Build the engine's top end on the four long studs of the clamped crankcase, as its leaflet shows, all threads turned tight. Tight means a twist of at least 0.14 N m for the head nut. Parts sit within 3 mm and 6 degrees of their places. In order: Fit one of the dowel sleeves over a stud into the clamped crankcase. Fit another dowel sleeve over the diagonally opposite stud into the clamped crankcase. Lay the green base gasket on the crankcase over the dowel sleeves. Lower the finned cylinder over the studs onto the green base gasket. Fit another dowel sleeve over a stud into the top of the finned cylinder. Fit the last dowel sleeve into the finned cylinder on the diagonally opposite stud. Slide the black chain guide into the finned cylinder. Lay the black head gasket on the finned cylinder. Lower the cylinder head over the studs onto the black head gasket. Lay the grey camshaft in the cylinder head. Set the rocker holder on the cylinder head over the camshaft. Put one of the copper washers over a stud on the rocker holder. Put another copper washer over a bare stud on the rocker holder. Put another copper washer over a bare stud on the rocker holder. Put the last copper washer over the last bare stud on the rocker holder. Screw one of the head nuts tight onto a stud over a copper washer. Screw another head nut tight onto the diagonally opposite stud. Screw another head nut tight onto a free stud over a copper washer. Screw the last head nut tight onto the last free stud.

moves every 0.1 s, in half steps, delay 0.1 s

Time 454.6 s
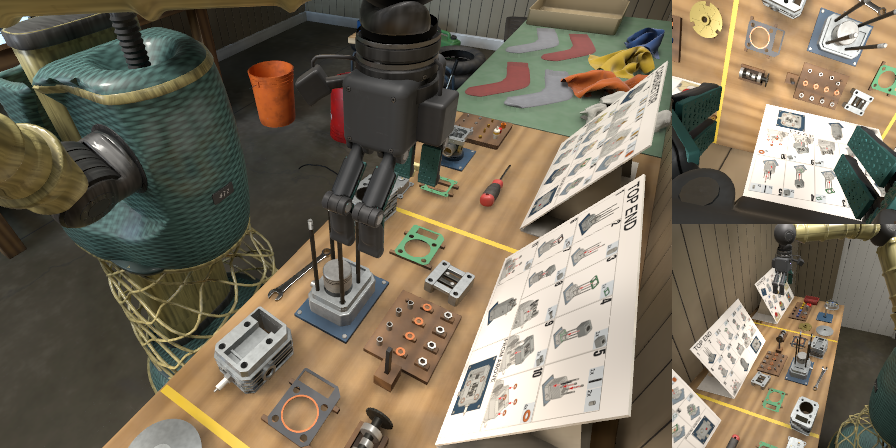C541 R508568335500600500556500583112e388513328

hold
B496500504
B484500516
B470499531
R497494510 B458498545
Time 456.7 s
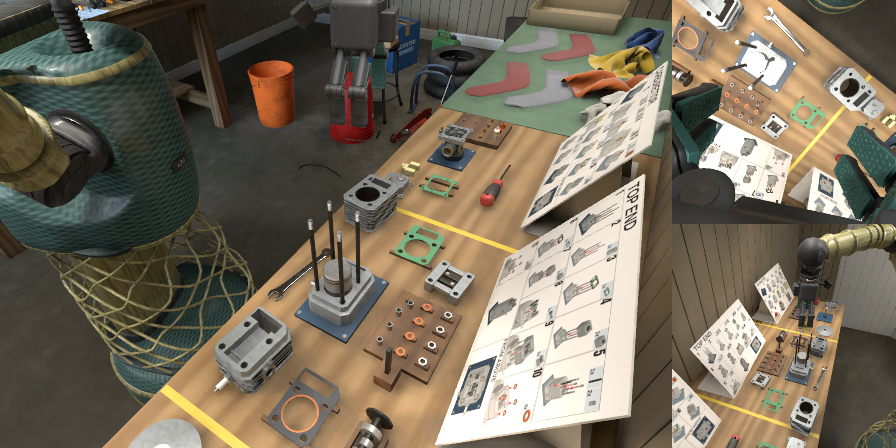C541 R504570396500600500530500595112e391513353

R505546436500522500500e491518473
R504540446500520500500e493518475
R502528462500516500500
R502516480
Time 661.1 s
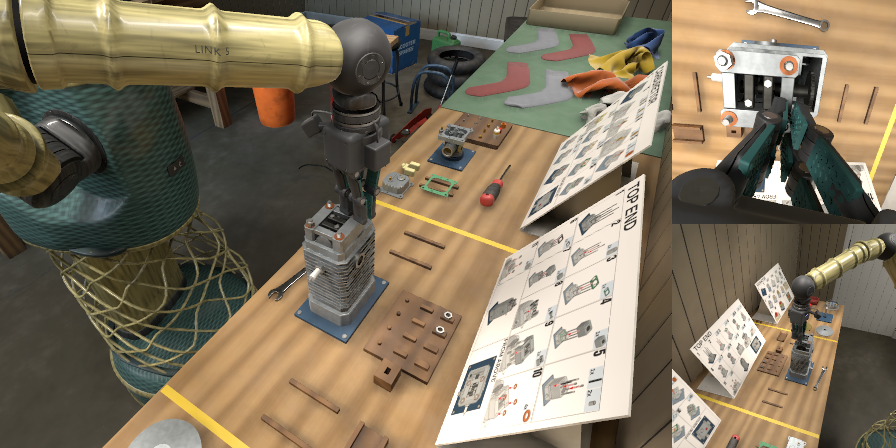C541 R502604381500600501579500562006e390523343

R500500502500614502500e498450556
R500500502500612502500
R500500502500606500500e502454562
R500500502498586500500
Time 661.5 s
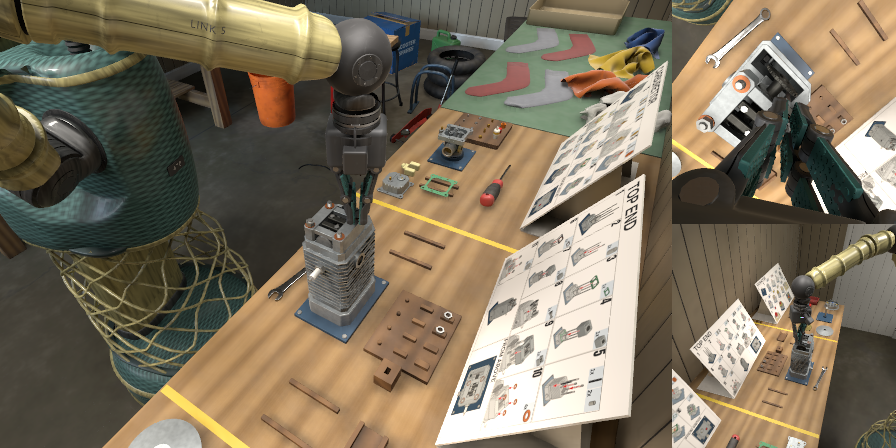C541 R502604381500600501598500480006e389512355

R500500502498546500500
hold
hold
R500500502500498500515
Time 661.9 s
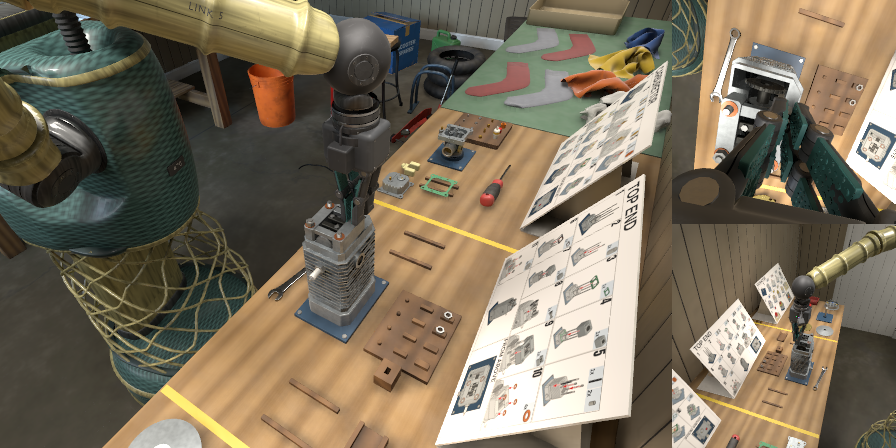C541 R502605381500600500582500443006e389507363

R500500502500490500500e499510486
R500500502500454500500e500524464
R500500498500418500500
R500500498500396500500e500548438
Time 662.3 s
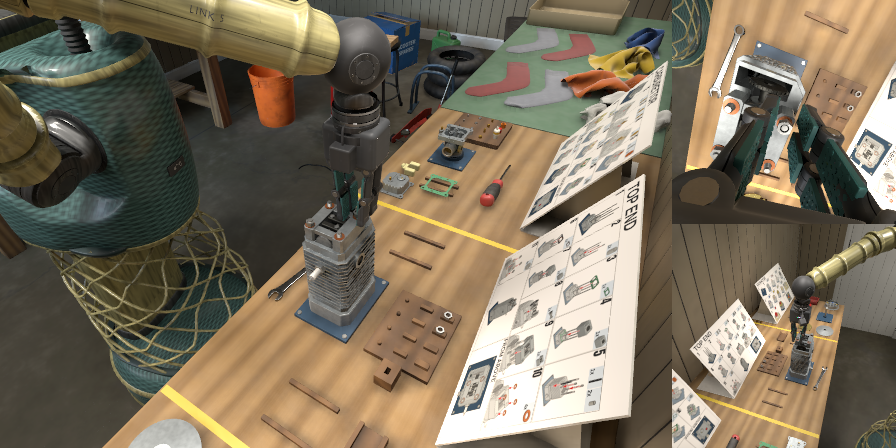C541 R502604382500600500590500456021e389509360

R500498502500388500500e503554434
R500500500500388500500
R500500500500388500500e505550448
R500500502500388500500
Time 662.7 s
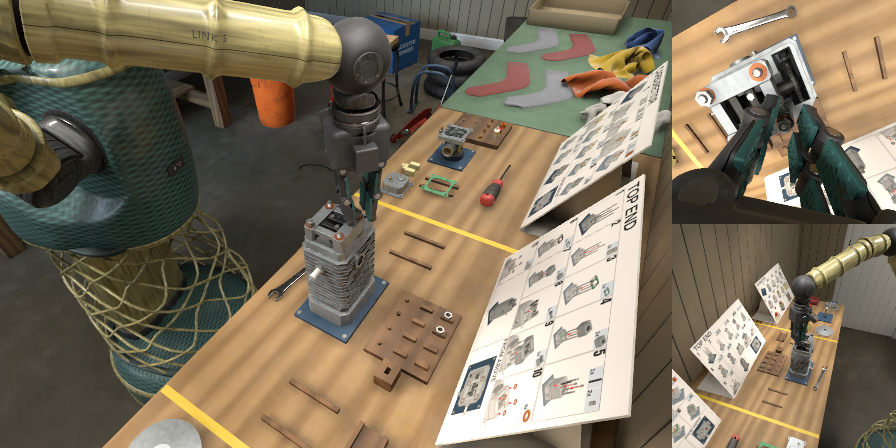C541 R502604381500600500593500536021e390519347

R500500500500388502500e508550457
R500500502500390502500
R502502502500394500500e508544465
R500500502500394500500
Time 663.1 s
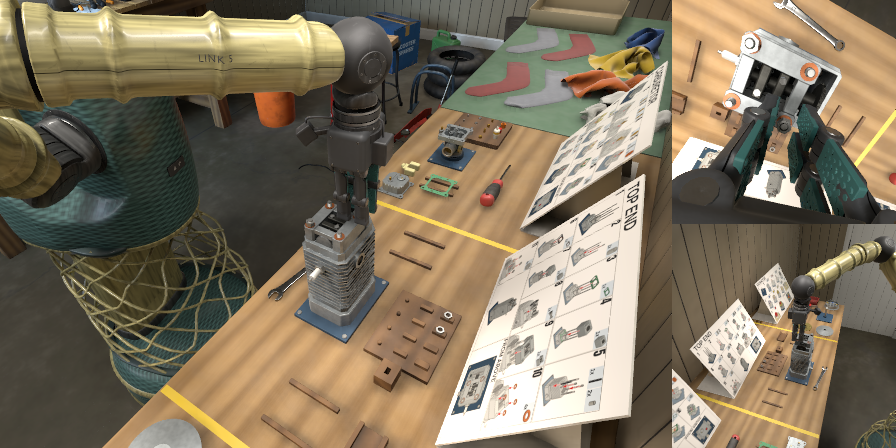C541 R502604381499600500534500594021e391530337

R500500500500394500500e507540471
R500500502500394500500
R500502502500394500500e508538477
R500500500500394500500
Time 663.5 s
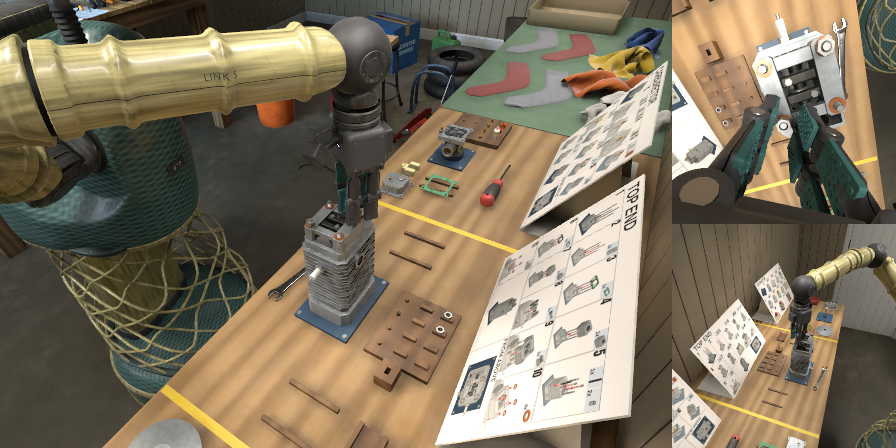C541 R502604381500600500455500589021e393538331

R500500500500394500500e510536481
R500500500500394500500
R500500502500394500500e510534483
R500500502500394502500
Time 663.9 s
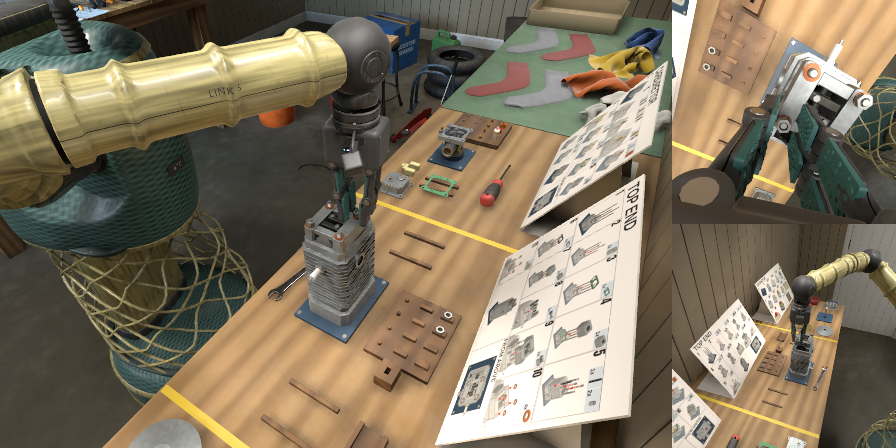C541 R502604381500600500404500529021e394546327

R500502502500396502500e509532487
R500500500500398500500
R500500500500398500500e507528489
R500498502500398500500
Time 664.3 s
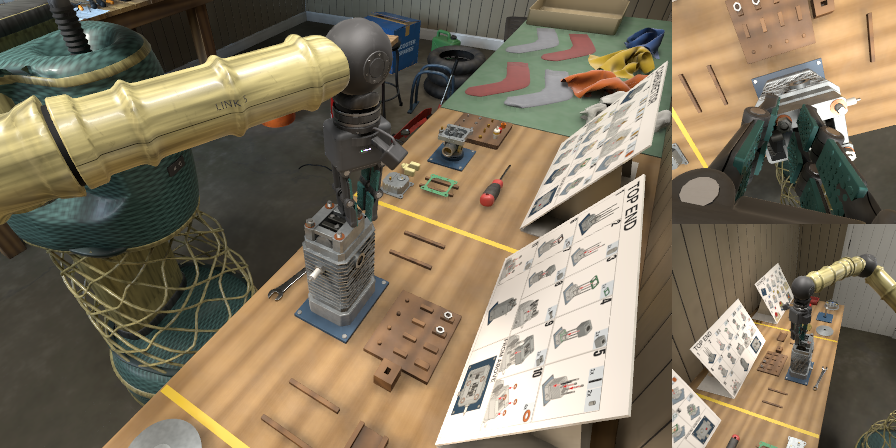C541 R502605381499600500412499452021e397553324

R502500502500398500500e507528489
R500500502500400500500
R500502500500414500500
R500500502500452500500e504514496
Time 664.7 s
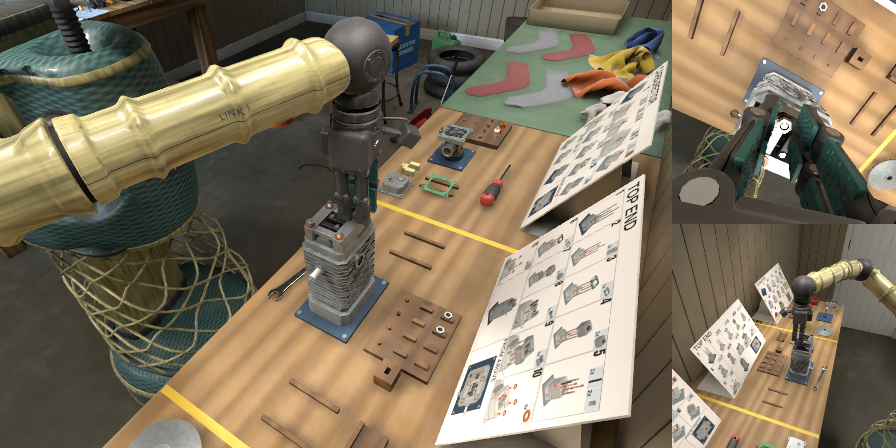C541 R502604381500600500471500404021e398558322

R500500502500486500479
hold
R500498500500516500500
R500498502500552500500
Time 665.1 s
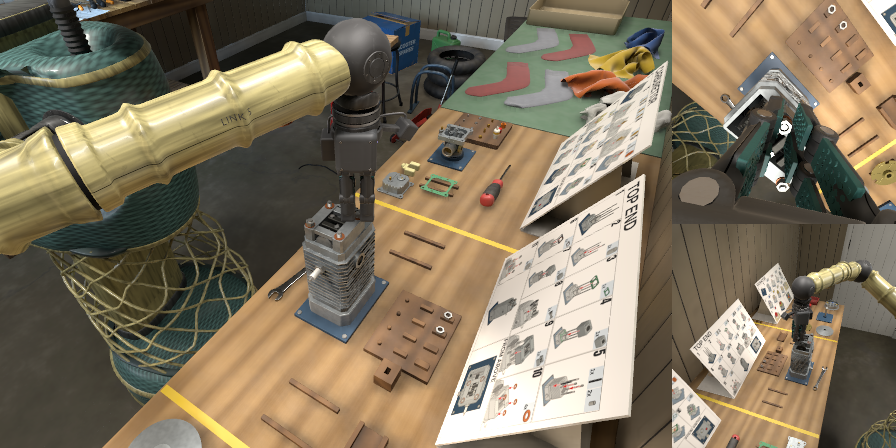C541 R502605381500600500492500400008e399560321

R500498502500586500500e495480508
R500498502500598500500
R500498502500600500500e493474509
R500498502500602500500
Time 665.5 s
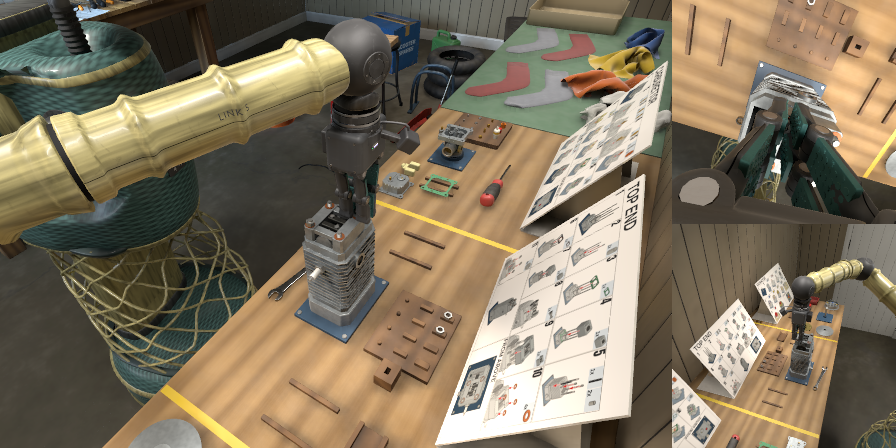C541 R502605381500600500441500419006e397556322

R500498502500602500500e493472511
R500498502500602500500
R500498502500604500500e495472514
R500498502500606500500
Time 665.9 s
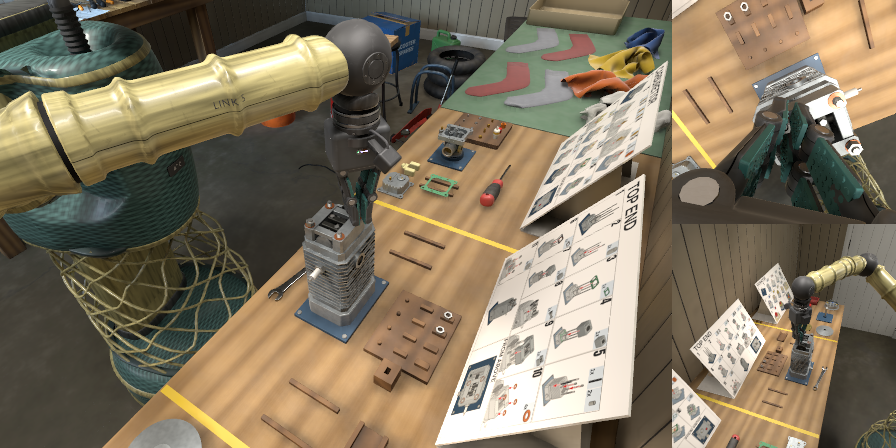C541 R502605381500600500401500484006e396550325

R500498502500606500500e494470516
R500498502500606502500
R500498502500606502500e494468519
R500498502500606500500
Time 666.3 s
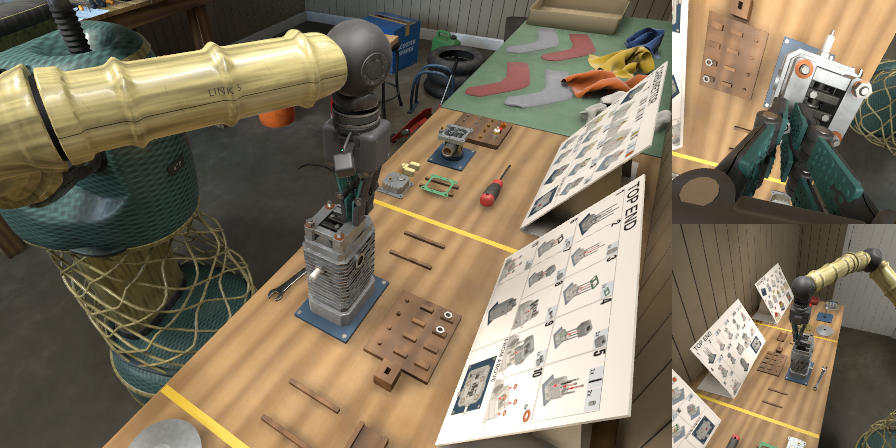C541 R502605381500600500421500561006e394543328

R500498502500606500500e494466521
R500498502500606500500
R500498502500606500500e493462527
R500498502498606502500
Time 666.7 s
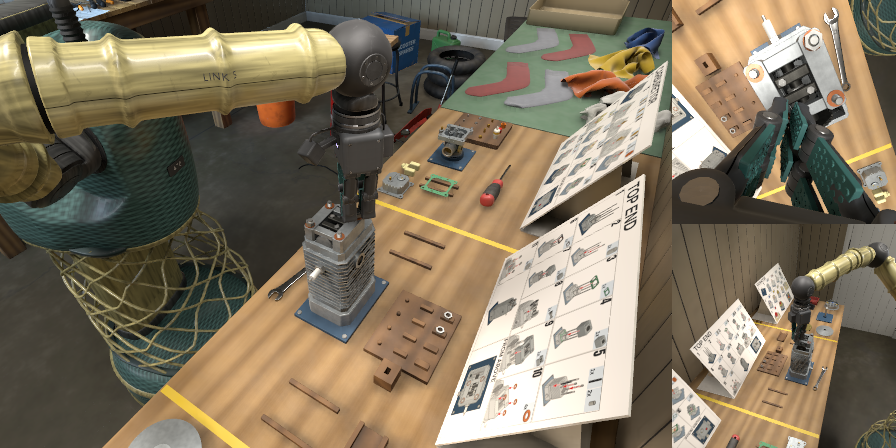C541 R502605381500600501490499599006e392535333

R500498502500608502500e495458534
R500498502500610500500e495460534
R500498502500610500500
R500498502500610500500e495452544
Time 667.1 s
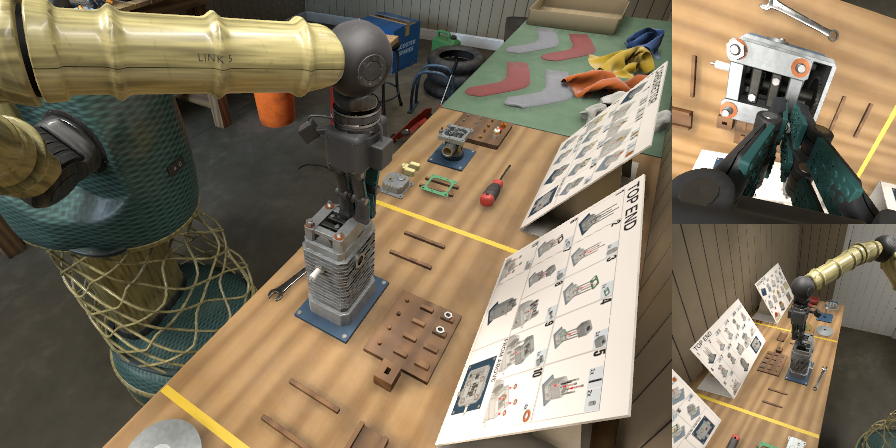C541 R502605381500600501566500575006e391526340

R500498502498612502500e497454548
R500498502498614502500
R500498502500612500500e498450562
R500498502500606500500e500454558
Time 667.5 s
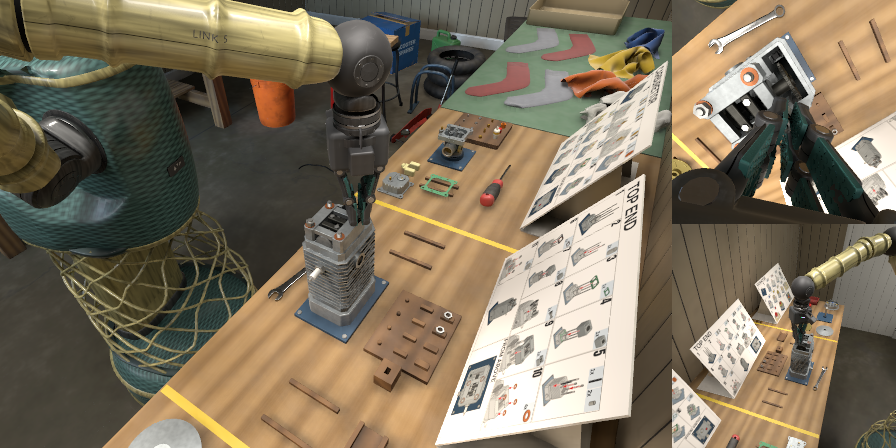C541 R502605381500600501600500499006e390515351

R500498502498582500500
R500498502498542500500
hold
hold
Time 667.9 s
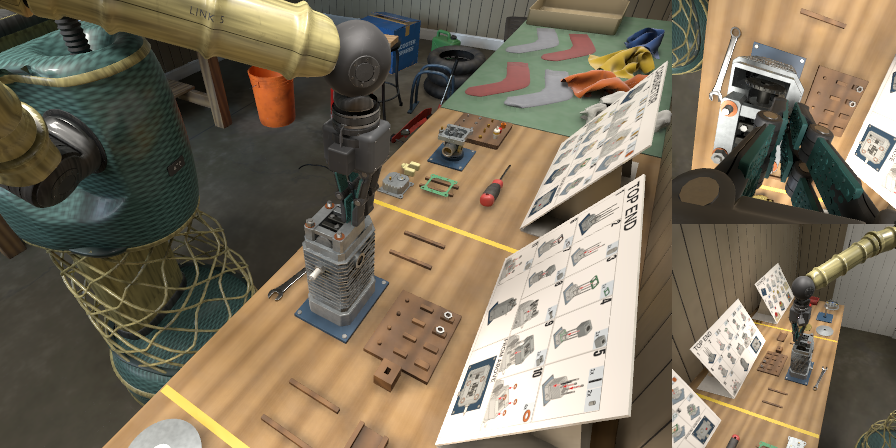C541 R502605381500600500582500443006e389508362

R500498502500498500515
R500498502500490500500e499508488
R500498500500454500500e500524466
R500500498500418502500e502540446
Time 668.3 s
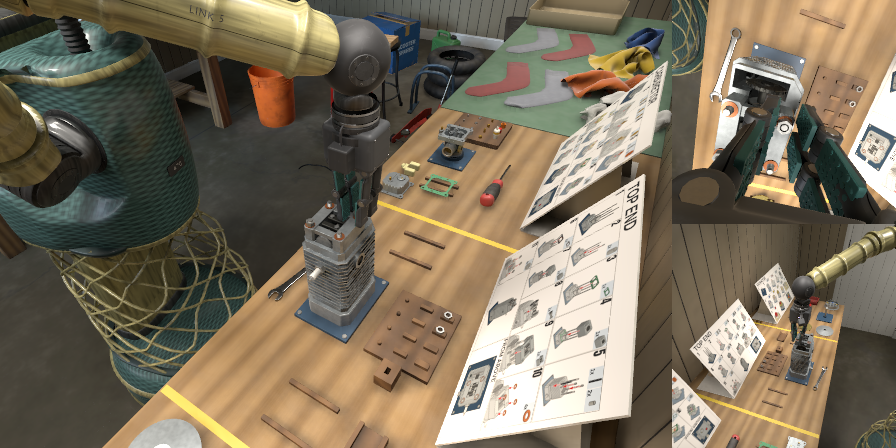C541 R502605382500600500584500446021e389508361

R500502498500398502500
R500500502500388500500e502552438
R500500504500386500500
R500500500500388500500e505550448
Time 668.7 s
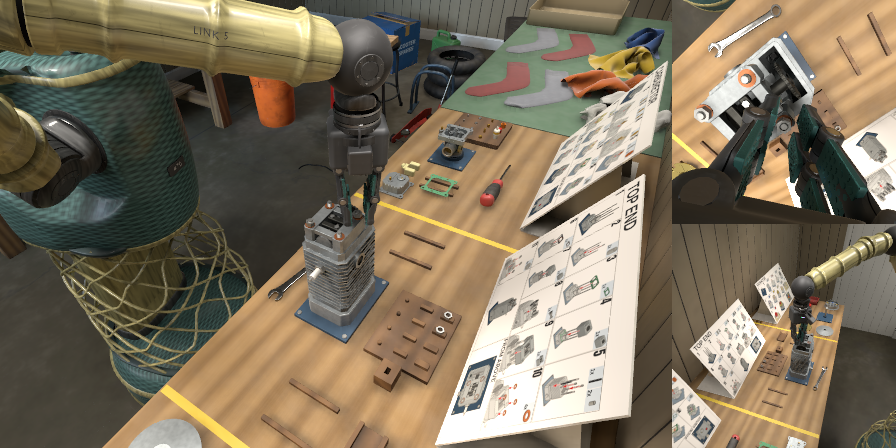C541 R502605382500600500599500515021e390518349

R500500500500388500500
R500500500500388500500e506548458
R500500502500390500500
R500502500500394502500e509544467
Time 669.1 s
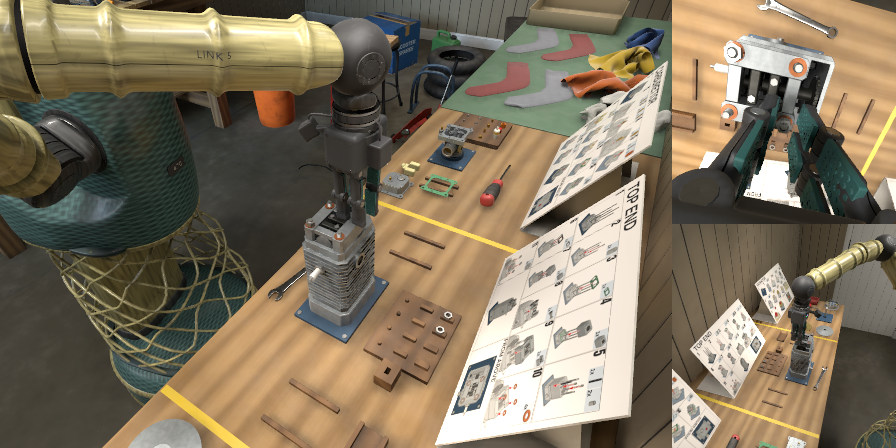C541 R502605381500600500552500585021e391528338

R500500502500394502500
R500500500500394500500e509542473
R500500502500394500500
R500500502500394500500e508538477
